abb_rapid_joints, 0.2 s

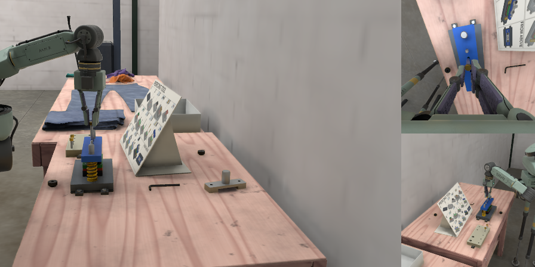R joints -86 110 56 118 -125 -108 79, 542 116 187, 0 0 -100, 84 -55 0, 12. Torso joints 603. Base. Camera 48 -1152 497, 56 79 -25, 82 -57 4
MoveAbsJ [-85.8,110.0,56.0,117.8,-125.1,-107.8,79.5], vmax, fine, tool0;
g_MoveTo 12.1;
Set_torso [603.4];
Set_base [0.0,0.0,0.0];

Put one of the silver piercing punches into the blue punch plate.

MoveAbsJ [-85.7,109.5,56.6,118.3,-124.5,-107.4,79.3], vmax, fine, tool0;
g_MoveTo 7.8;
